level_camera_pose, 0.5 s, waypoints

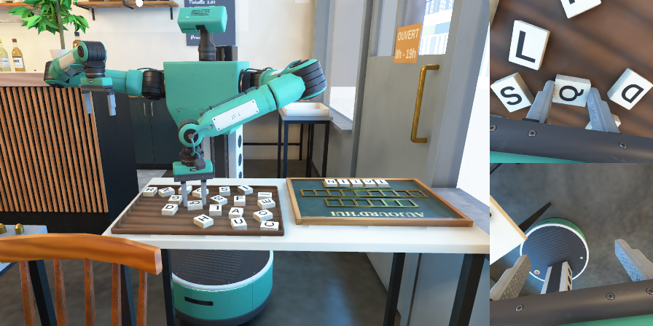R -534 175 1216, 0 100 0, -90 0 43, 110. L -153 402 909, 0 100 0, -98 0 -21, 43. Base. Camera 429, 0 30 95, 100 1 0
R366544554500600500410500543110 L462601477500600500402500479043 B500500500

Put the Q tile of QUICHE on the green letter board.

L465592477500600500402500483034
